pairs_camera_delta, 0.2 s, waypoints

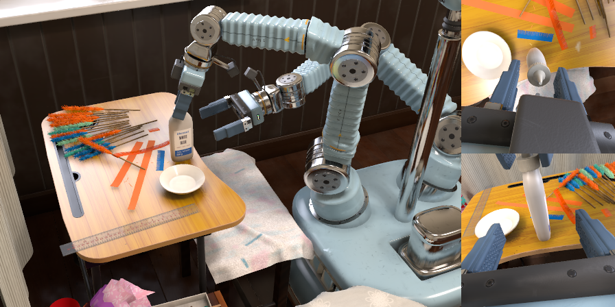R -47 -76 1442, -91 38 -17, -37 -56 74, 94. L -120 -110 1376, -34 75 57, 2 -60 80, 48. Camera 894, 1 -80 -60

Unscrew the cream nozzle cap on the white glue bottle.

R: position x=-11 y=+6 z=-2 | L: position x=-1 y=+1 z=+0 rotation rx=-1.8 ry=+27.0 rz=+14.4 grip=+1
